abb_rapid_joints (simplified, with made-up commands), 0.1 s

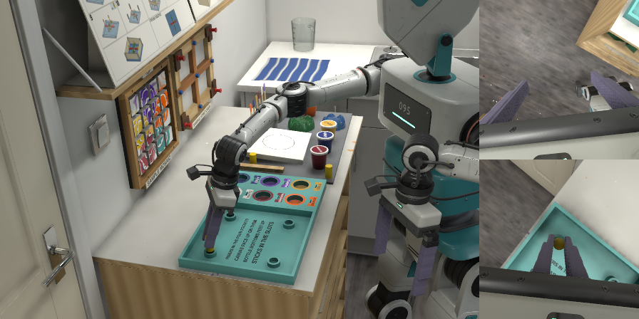R joints 89 0 -93 42 79 -76 50, 672 -46 54, 29 -3 -96, -11 -99 0, 21. L joints 141 75 -125 118 104 -93 40, 382 360 176, 10 0 -100, 0 -100 0, 128. Torso joints 399. Base. Camera 946 1145 953, -26 -84 -48, -94 33 -6
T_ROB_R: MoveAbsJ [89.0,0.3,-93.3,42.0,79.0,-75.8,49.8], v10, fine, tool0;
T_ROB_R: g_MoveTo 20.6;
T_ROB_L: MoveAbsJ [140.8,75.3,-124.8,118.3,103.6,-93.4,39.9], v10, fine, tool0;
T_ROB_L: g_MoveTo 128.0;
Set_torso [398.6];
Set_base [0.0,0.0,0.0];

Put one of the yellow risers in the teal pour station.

T_ROB_R: MoveAbsJ [88.4,0.0,-93.4,41.4,78.7,-75.2,49.7], v40, fine, tool0;
T_ROB_R: g_MoveTo 0.0;
